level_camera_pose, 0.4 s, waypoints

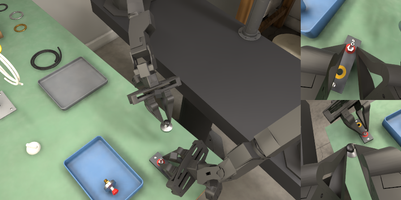R 46 613 391, 33 71 -62, -88 -1 -48, 16. L 44 683 295, -61 68 40, 56 1 83, 22. Camera 706, 1 80 60, 100 -1 0
R511653348533571438412499452016 L511671324439568540556501583022

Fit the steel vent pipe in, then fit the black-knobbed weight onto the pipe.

R511653348533571438413499452006 L512669323439569540556500583039
